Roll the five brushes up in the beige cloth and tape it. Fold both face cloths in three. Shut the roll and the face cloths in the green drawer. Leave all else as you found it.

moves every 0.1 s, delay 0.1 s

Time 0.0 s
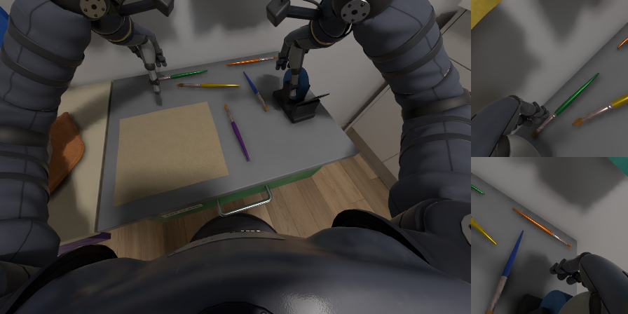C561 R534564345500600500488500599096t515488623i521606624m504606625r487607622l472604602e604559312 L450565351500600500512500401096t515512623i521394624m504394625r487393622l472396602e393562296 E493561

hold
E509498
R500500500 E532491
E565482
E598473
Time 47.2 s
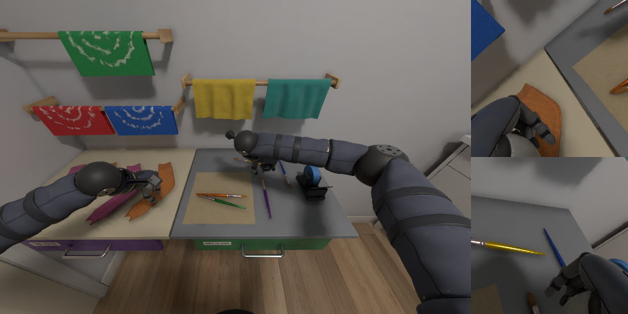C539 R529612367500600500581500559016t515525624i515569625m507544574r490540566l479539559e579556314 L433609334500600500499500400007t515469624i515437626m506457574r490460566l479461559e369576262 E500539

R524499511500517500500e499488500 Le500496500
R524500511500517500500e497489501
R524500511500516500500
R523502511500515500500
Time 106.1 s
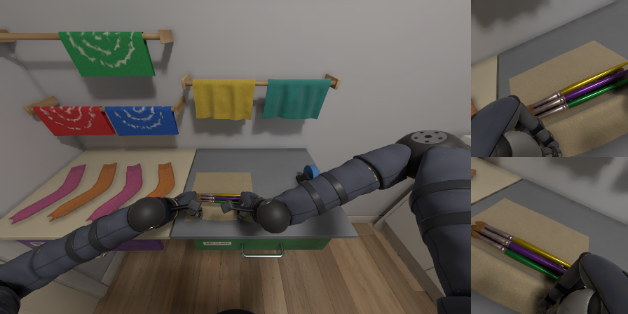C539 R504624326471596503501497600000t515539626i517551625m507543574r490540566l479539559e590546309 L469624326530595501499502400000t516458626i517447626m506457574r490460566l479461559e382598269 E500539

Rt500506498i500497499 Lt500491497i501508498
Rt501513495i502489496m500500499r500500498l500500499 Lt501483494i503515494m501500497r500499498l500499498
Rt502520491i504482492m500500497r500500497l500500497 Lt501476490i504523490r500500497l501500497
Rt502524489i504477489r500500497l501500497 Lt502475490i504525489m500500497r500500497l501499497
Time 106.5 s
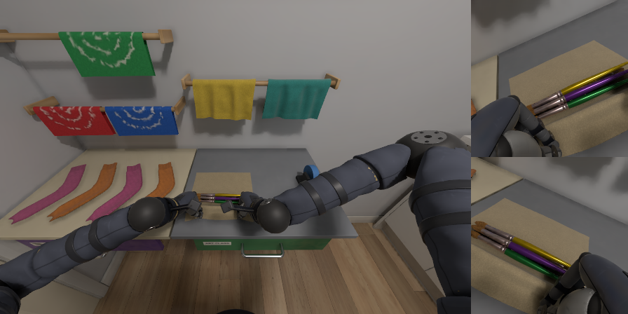C539 R504624326471596503501497600000t515541625i517551625m507544572r490540564l479539558e590546309 L469624326530595501499502400000t516457625i518448626m506457572r490459564l479461558e382598269 E500539

Rm500500497r500500497l501501497 Lm500500497r500500497l501499498
Rt502523490m500500497r500500497l501501498 Lm500500497r500500497l500500498
Rm500500497r500500497l500500498 Lt502475490m500500497r500500497l500500498
Rm500500497r500500497l500500498 Li505525489m500500497r500500497l500500498
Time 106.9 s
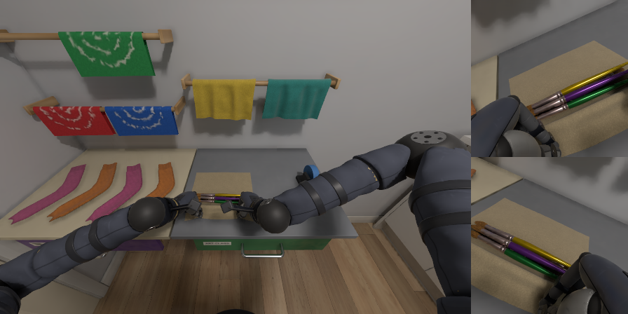C539 R504625326471596503501497600000t515542624i518551625m507544568r490540561l479540555e590546309 L469624327530595502499502400000t515456625i516448626m506457568r490460560l479460555e382598269 E500539

Rm500500497r500501497l500500498 Lm500500497r500499497l500499498
Rm500500497l500501498 Lm500500497l500499498
Rm500500497r500501498l500501498 Lm500500497r499499498l500499498
Rm500501498r500501498 Lm500499498
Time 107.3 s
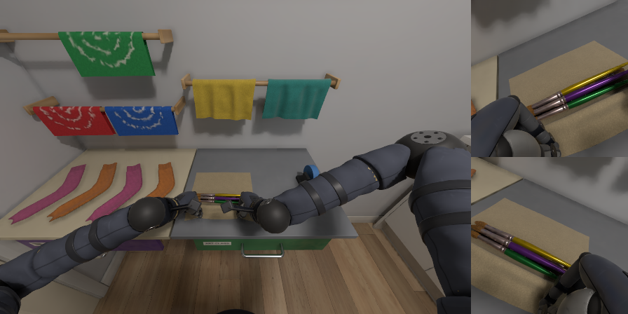C539 R504625326471596503501497600000t515542624i518551625m507544564r490541557l478541552e590546309 L469624327530595502499502400000t515457625i517448626m506456564r490459557l478459552e382598269 E500539

Rm500501498l500501499 Lm500499498r500499499l500499499
Rr499501499l500501499
Rr499502499 Lm500499499r500499499
Lr499499499
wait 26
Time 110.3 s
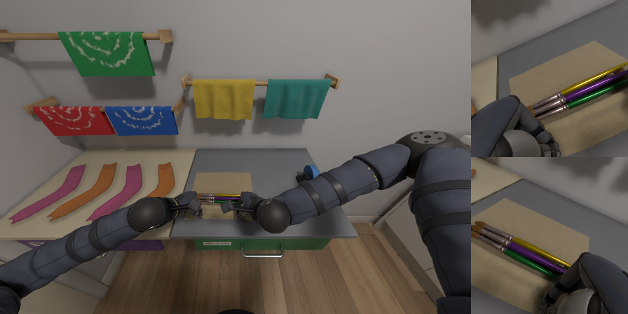C539 R504625326471596503501497600000t515542624i518551625m507545563r490543556l478542551e590546309 L469624327530595502499502400000t514457625i517448626m506455563r489457556l478458551e382598269 E500539

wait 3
R501501499e498498500 L499502499
R501501497 L499502497e498497500
R500501495 L500502495e498497499
R500501493 L500502493
R500501493 L500502492
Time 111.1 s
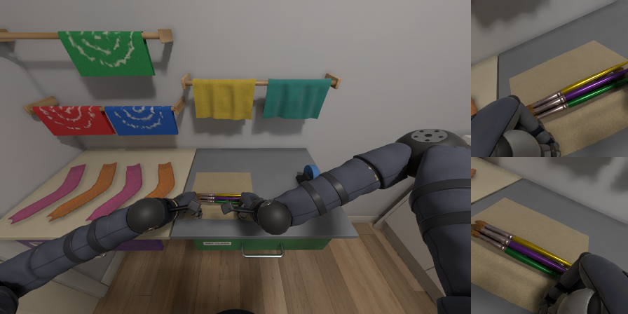C539 R504625325471596503501497600000t514543624i518551625m507545563r490543556l478542551e590545309 L469624325530595502499502400000t514456625i517448626m506455563r489457556l478458551e381597268 E500539

R500501493 L500502492
R499500493 L500501493
R500498494 L500499494
R500495497 L500496496
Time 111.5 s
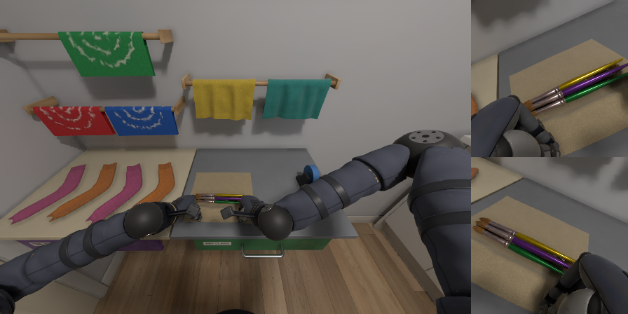C539 R504624322471596503501497600000t514542624i518551625m507545563r490543556l478542551e590546309 L469624322530595502500502400000t514457625i517448626m506455563r489457556l478458551e381597267 E500539

R500492499 L500493498
R500493499 L500492500
R501495500 L500494500
Ri503479490
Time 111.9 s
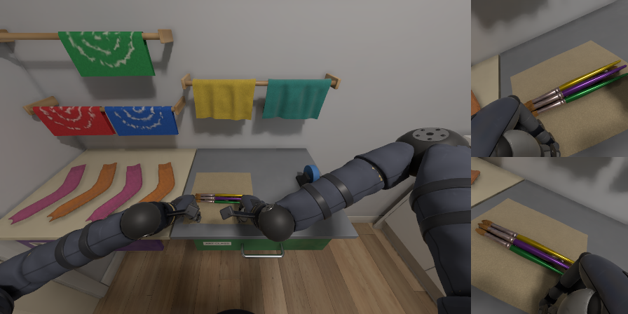C539 R504622321471596503501497600000t514542624i518551625m507545563r490543556l478542551e590544309 L469622322530596501500502400000t514457625i517448626m506455563r489457556l478458551e381596268 E500539

R500499500t502514494i502487494m500501498r500501498l500501499 Lt501501499i500501500m500501504r500501504l501502503
Rt501504498i501496499l500501498 Li501500500m500502507r501502506l501502505
Rt501503498i500497499m500500501r500500501l501500501 Lt501501498i501500500m500501508r500502507l501502506
Rt500503498i500497499m500499503r500498502l501498502 Lt501497498i501502499
